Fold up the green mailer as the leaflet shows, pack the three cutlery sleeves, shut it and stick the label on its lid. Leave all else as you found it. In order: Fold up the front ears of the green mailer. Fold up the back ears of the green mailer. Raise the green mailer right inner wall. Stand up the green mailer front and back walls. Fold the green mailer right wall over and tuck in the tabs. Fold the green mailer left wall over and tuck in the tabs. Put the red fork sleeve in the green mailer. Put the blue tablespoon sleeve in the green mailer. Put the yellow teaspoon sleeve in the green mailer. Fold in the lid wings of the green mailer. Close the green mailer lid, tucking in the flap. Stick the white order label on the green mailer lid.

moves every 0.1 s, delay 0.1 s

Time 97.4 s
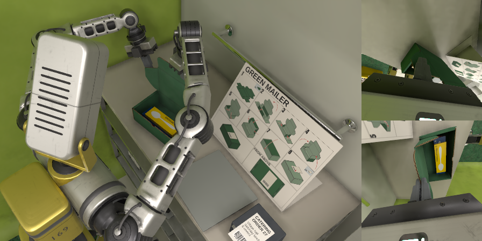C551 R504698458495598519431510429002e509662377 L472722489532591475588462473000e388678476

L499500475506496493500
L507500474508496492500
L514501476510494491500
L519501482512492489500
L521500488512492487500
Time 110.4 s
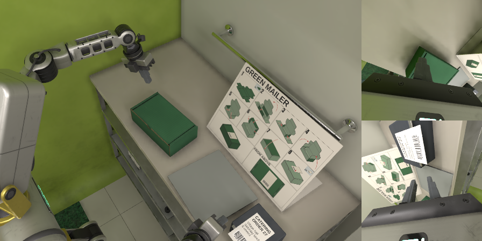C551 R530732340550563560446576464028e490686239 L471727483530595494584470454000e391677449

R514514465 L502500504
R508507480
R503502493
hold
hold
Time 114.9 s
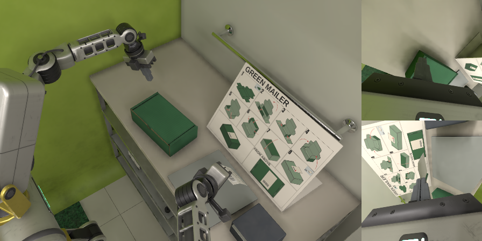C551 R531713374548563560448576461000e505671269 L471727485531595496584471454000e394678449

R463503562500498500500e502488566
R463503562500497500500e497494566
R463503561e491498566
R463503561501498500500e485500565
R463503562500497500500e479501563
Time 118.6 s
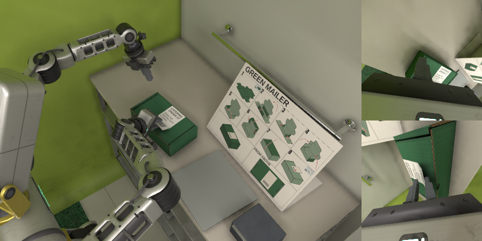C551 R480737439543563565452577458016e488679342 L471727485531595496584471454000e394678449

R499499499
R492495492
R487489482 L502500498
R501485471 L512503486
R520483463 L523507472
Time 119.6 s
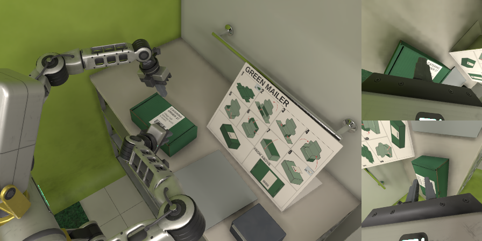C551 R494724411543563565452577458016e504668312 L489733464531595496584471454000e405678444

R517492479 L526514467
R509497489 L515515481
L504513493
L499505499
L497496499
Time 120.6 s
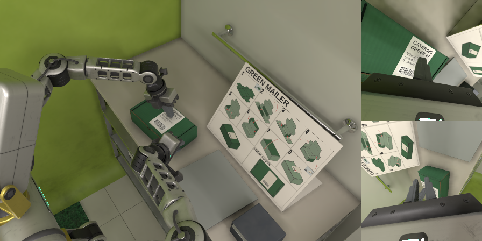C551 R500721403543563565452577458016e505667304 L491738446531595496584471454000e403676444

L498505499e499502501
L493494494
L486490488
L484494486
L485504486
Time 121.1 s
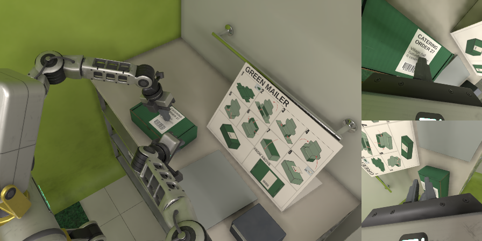C551 R500721403543563565452577458016e505667304 L487737443531595496584470454000e398674446

L491510491
L496509497
L499502500
L500493500
L500484500
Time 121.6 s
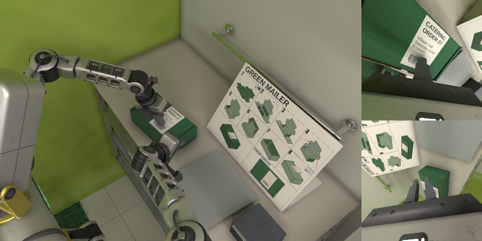C551 R500721403543563565452577458016e505667304 L484740440531595496584470454000e396675447

L500479500
L500485500
hold
hold
hold
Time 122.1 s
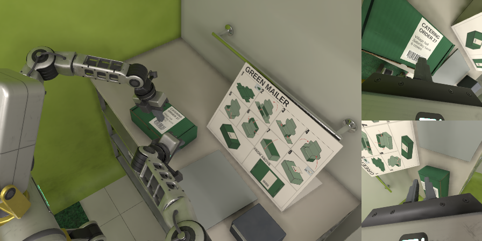C551 R500721403543563565452577458016e505667304 L484734440531595496584471454000e395673447

R500500500500500500540 L496485506500500500540
R500500500500500500540 L489472515500500500540e488487501
R500500500500500500540 L477469530500499500540
R500500500500500500532 L467475542500500500540
L463478547
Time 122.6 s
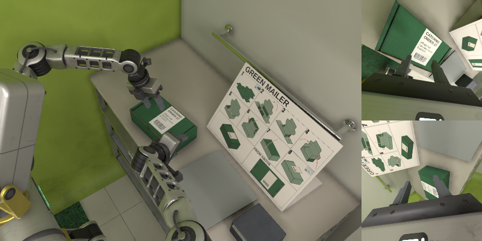C551 R500721403543563565452577458071e505666304 L477723449531595496584471455065e389669448

L465480544
L473485534e480498502
L481490524
L491495512
L497498504
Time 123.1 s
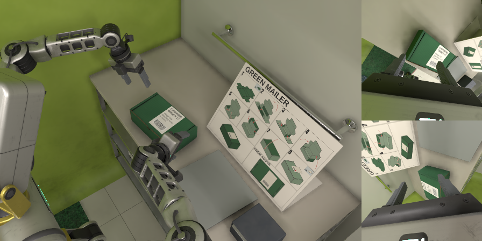C551 R500721403543563565452577458080e505667304 L462715467531595496584470454080e376669450

hold
hold
hold
hold
hold
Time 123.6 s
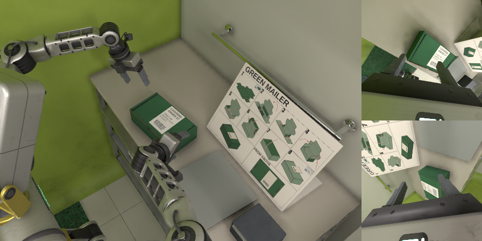C551 R500721403543563565452577458080e505666304 L462715468531595496584470454080e376669450

hold
hold
hold
hold
hold
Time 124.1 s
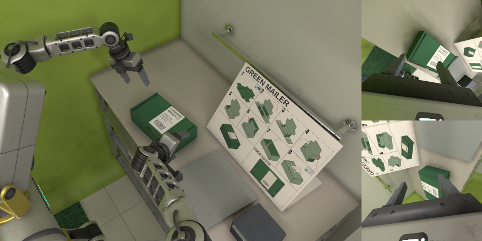C551 R500721403543563565452577458080e505666304 L462715468531595496584470454080e376669450

done
